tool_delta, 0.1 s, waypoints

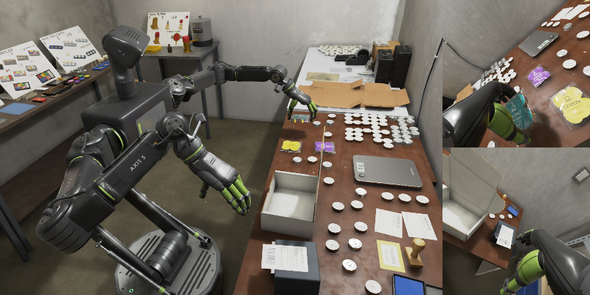R -34 521 582, 0 100 0, 92 0 -39, 96, tips 15 -12 123, 21 106 124, 4 106 125, -13 107 122, -28 104 102. L 305 666 1251, 2 100 -1, -94 2 34, 85, tips 15 5 124, 21 -94 125, 4 -96 126, -13 -92 121, -27 -92 108. Base. Camera 761, -4 54 84, 100 8 0

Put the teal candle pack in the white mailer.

R500501500t500500500i500500500r500500500l500500500 L501500481500500500485t500488502i500510501m500500500r500501500l500500500 B500501500
